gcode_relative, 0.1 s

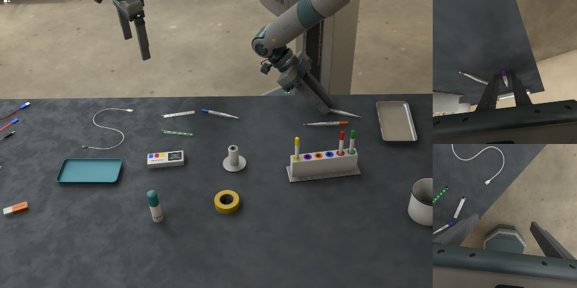R 684 91 164, 0 0 -100, 0 -100 0, 128. L 288 517 19, -40 58 -71, -82 -57 0, 30. Camera 1103 1466 1046, -31 -66 -68, -86 49 -9

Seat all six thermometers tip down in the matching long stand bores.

T2 G91 G1 X0.3 Y-0.1 Z-0.3 A0.0 B0.0 C0.0 S0.0
